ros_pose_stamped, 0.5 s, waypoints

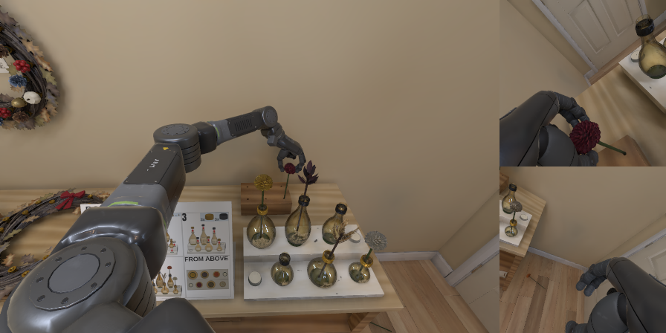R 348 -397 1265, 0 0 -100, 90 43 0, 43, tips 15 18 124, 24 76 126, 7 76 125, -10 40 66, -21 39 60. L 605 370 1022, 0 1 -100, -70 71 1, 37, tips 15 -23 124, 24 -75 125, 6 -74 125, -10 -41 58, -22 -41 52. Base. Head 43 37. Camera 55 59 1495, 58 55 -60, 68 -73 0
right_pose: {position: {x: 0.3475, y: -0.3973, z: 1.2653}, orientation: {x: -0.533, y: -0.846, z: 0.000, w: 0.000}}
right_gripper: {position: 0.0433}
right_thumb: {thumb_x: 0.0151, thumb_y: 0.0177, thumb_z: 0.1245}
right_index: {index_x: 0.0239, index_y: 0.0761, index_z: 0.1256}
right_middle: {middle_x: 0.0067, middle_y: 0.0760, middle_z: 0.1251}
right_ring: {ring_x: -0.0101, ring_y: 0.0402, ring_z: 0.0661}
right_little: {little_x: -0.0210, little_y: 0.0389, little_z: 0.0596}
left_pose: {position: {x: 0.6047, y: 0.3703, z: 1.0224}, orientation: {x: 0.381, y: -0.925, z: -0.003, w: 0.001}}
left_gripper: {position: 0.0369}
left_thumb: {thumb_x: 0.0154, thumb_y: -0.0225, thumb_z: 0.1239}
left_index: {index_x: 0.0238, index_y: -0.0749, index_z: 0.1252}
left_middle: {middle_x: 0.0061, middle_y: -0.0739, middle_z: 0.1246}
left_ring: {ring_x: -0.0099, ring_y: -0.0409, ring_z: 0.0580}
left_little: {little_x: -0.0216, little_y: -0.0406, little_z: 0.0522}
base: {forward: 0.0000, left: 0.0000, turn_left: 0.000}
head: {pan: 0.751, tilt: 0.645}

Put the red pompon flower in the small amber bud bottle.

right_pose: {position: {x: 0.3474, y: -0.3975, z: 1.2653}, orientation: {x: -0.534, y: -0.846, z: 0.000, w: 0.000}}
right_gripper: {position: 0.0434}
right_thumb: {thumb_x: 0.0152, thumb_y: 0.0184, thumb_z: 0.1246}
right_index: {index_x: 0.0238, index_y: 0.0754, index_z: 0.1256}
right_ring: {ring_x: -0.0101, ring_y: 0.0406, ring_z: 0.0659}
right_little: {little_x: -0.0213, little_y: 0.0391, little_z: 0.0589}
left_pose: {position: {x: 0.6045, y: 0.3702, z: 1.0908}, orientation: {x: 0.381, y: -0.925, z: -0.003, w: 0.001}}
left_gripper: {position: 0.0363}
left_thumb: {thumb_x: 0.0161, thumb_y: -0.0225, thumb_z: 0.1242}
left_index: {index_x: 0.0232, index_y: -0.0732, index_z: 0.1248}
left_middle: {middle_x: 0.0061, middle_y: -0.0743, middle_z: 0.1256}
left_ring: {ring_x: -0.0098, ring_y: -0.0405, ring_z: 0.0620}
left_little: {little_x: -0.0207, little_y: -0.0398, little_z: 0.0557}
base: {forward: 0.0001, left: -0.0001, turn_left: 0.000}
